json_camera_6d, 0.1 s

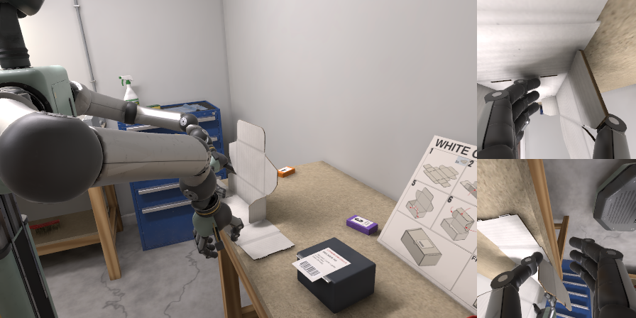R -42 210 830, 18 70 70, -92 36 -13, 43, tips 0 -31 146, 23 29 146, 0 29 147, -23 29 147. L -27 99 1149, 53 76 -37, 84 -41 35, 55, tips 0 37 145, 23 -34 145, 0 -36 147, -23 -36 147. Base. Camera 1367, -7 -94 -33
{"right": {"position": [-0.042, 0.210, 0.830], "rotation": [0.341, 0.620, -0.707, -0.923, 0.362, -0.127], "gripper": 0.043, "thumb": [0.000, -0.031, 0.146], "index": [0.023, 0.029, 0.146], "middle": [0.000, 0.029, 0.147], "ring": [-0.023, 0.029, 0.147]}, "left": {"position": [-0.027, 0.099, 1.149], "rotation": [-0.111, 0.496, 0.861, 0.843, -0.412, 0.346], "gripper": 0.055, "thumb": [0.000, 0.037, 0.145], "index": [0.023, -0.034, 0.145], "middle": [0.000, -0.036, 0.147], "ring": [-0.023, -0.036, 0.147]}, "base": [0.000, 0.000, 0.000]}

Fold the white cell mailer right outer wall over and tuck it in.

{"right": {"position": [-0.026, 0.210, 0.836], "rotation": [0.377, 0.554, -0.743, -0.905, 0.391, -0.168], "gripper": 0.036, "thumb": [0.000, -0.026, 0.144], "index": [0.023, 0.025, 0.146], "middle": [0.000, 0.025, 0.146], "ring": [-0.023, 0.025, 0.146]}, "left": {"position": [-0.034, 0.122, 1.155], "rotation": [-0.113, 0.481, 0.869, 0.846, -0.412, 0.338], "gripper": 0.052, "thumb": [0.000, 0.034, 0.144], "index": [0.023, -0.068, 0.145], "middle": [0.000, -0.036, 0.147], "ring": [-0.023, -0.035, 0.147]}, "base": [0.000, 0.000, 0.000]}
